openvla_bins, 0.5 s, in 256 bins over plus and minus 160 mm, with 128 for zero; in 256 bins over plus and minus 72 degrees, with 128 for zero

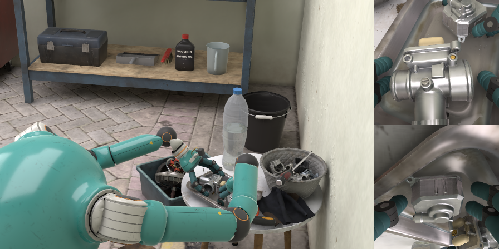R 163 258 1965, -9 57 82, -99 1 -12, 66, tips 0 -41 145, 12 44 147, -12 40 147. L 90 211 2037, 69 72 8, -49 54 -69, 91, tips 0 54 146, 12 -55 147, -12 -54 147. Camera 1528, 2 -89 -45

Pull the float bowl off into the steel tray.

130 96 94 128 128 128 129 128 128 128 128 124 129 128 128 128 107 106 124 128 128 128 181 128 128 128 128 128 128 128 128 128
